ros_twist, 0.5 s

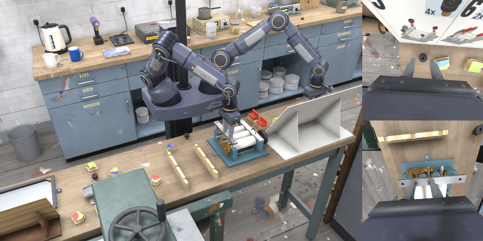R 484 1 135, 0 -1 -100, -100 0 0, 37. L 397 564 65, 0 0 -100, 0 -100 0, 38. Base. Camera 1437 -579 964, -77 29 -57, 38 92 -5

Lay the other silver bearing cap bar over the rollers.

right_twist: {linear: {x: 0.000, y: 0.001, z: -0.041}, angular: {x: 0.02, y: 0.01, z: 0.00}}
right_gripper: {position: 0.001}
left_twist: {linear: {x: -0.001, y: -0.001, z: -0.061}, angular: {x: 0.00, y: 0.00, z: 0.00}}
left_gripper: {position: 0.038}
cmd_vel: {linear: {x: 0.000, y: 0.000}, angular: {z: 0.000}}
